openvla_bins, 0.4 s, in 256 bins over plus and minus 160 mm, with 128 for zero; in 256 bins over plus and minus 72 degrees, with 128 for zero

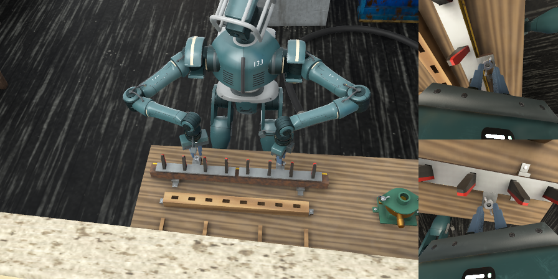R -55 60 1842, 7 62 78, -96 25 -11, 21. L 300 78 1796, 7 62 78, 53 -69 50, 21. Base. Camera 1589, -7 -62 -78

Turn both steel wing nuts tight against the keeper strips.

143 125 133 128 128 128 0 136 119 137 128 128 128 0 128 128 128
